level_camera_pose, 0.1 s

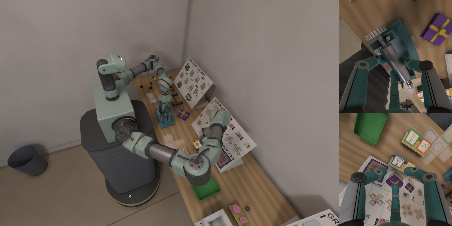R 261 788 468, 0 100 0, -39 0 92, 44, tips 0 -30 146, 26 15 147, -26 15 147. L 0 874 828, 0 100 0, 92 0 39, 35, tips 0 21 147, 23 -16 147, -22 -17 147. Base. Camera 1008, 3 75 66, 100 -4 0
R565697367500600500461500592044t500500500i500500500m500500500 L500718457500600500592500539035t500500500i500500500m500500500 B500500500

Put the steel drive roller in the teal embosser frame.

Rt500501500 L500719457500600500592500540020t500471483i494520494m507521494
